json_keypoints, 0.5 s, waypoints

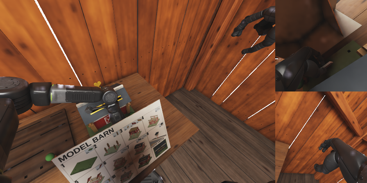R 406 -371 1291, 50 9 -86, 85 15 50, 51, tips 15 14 124, 24 80 125, 6 80 125, -10 40 66, -22 39 60. L 347 96 854, 22 13 -97, 86 45 26, 0, tips 16 -30 125, 22 -46 117, 4 -45 114, -10 -40 66, -22 -39 60. Base. Head -4 46. Camera 77 -7 1431, 68 -4 -73, -7 -100 0
{"right": {"points": [346.6, -381.3, 1394.7, 376.0, -375.7, 1273.2, 436.5, -365.3, 1309.1], "thumb": [14.9, 13.8, 124.4], "index": [23.9, 80.0, 125.1], "middle": [6.0, 79.8, 124.9], "ring": [-9.9, 40.0, 66.2], "little": [-21.6, 38.9, 60.0]}, "left": {"points": [320.5, 80.3, 969.9, 356.0, 100.9, 856.6, 338.5, 91.8, 851.3], "thumb": [15.5, -30.2, 125.1], "index": [22.2, -45.9, 117.0], "middle": [4.1, -45.5, 113.7], "ring": [-9.8, -40.1, 65.8], "little": [-21.5, -39.1, 59.8]}, "base": [0.0, 0.0, 0.000], "head": [-0.066, 0.808]}

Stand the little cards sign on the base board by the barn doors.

{"right": {"points": [347.9, -381.0, 1395.2, 377.1, -375.4, 1273.6, 437.9, -365.0, 1309.6], "thumb": [14.7, 13.3, 124.6], "index": [23.9, 79.8, 125.1], "middle": [6.0, 79.6, 124.9], "ring": [-10.0, 40.1, 66.0], "little": [-21.4, 39.7, 59.5]}, "left": {"points": [320.5, 80.3, 959.9, 355.8, 100.8, 846.6, 338.7, 91.9, 841.4], "thumb": [15.2, -46.2, 120.3], "index": [20.3, -40.0, 113.4], "middle": [5.5, -41.3, 111.0], "ring": [-9.9, -40.1, 65.7], "little": [-20.9, -39.5, 59.2]}, "base": [0.0, 0.0, -0.001], "head": [-0.074, 0.807]}
